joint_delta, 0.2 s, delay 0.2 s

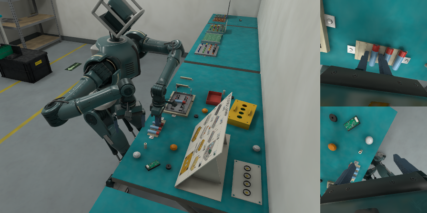R joints 134 101 -117 134 -85 106 -92, 272 -383 154, 1 0 -100, -78 -62 -1, 110. L joints 100 -17 -114 84 -77 64 -85, 331 -155 23, 0 -1 -100, 0 -100 1, 29. Torso joints 335. Base. Camera 644 -1100 826, -25 78 -57, 95 32 2

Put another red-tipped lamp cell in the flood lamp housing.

R500499500500500500500500 L499501499501499499500471
